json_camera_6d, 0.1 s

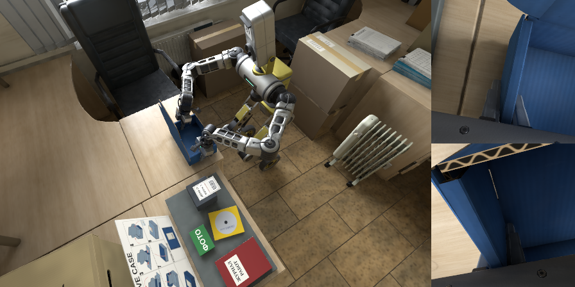R -210 -102 1281, -26 64 72, 50 73 -47, 9. L -84 80 1163, -26 65 72, -50 -73 47, 9. Base. Camera 1806, -4 -53 -85
{"right": {"position": [-0.210, -0.102, 1.281], "rotation": [0.826, -0.237, 0.511, 0.499, 0.730, -0.467], "gripper": 0.009}, "left": {"position": [-0.084, 0.080, 1.163], "rotation": [-0.827, 0.232, -0.512, -0.497, -0.726, 0.475], "gripper": 0.009}, "base": [0.000, 0.000, 0.000]}

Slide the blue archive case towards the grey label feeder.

{"right": {"position": [-0.207, -0.066, 1.266], "rotation": [0.822, -0.234, 0.519, 0.503, 0.727, -0.468], "gripper": 0.007}, "left": {"position": [-0.082, 0.114, 1.149], "rotation": [-0.828, 0.233, -0.511, -0.497, -0.727, 0.474], "gripper": 0.006}, "base": [0.000, 0.000, 0.000]}
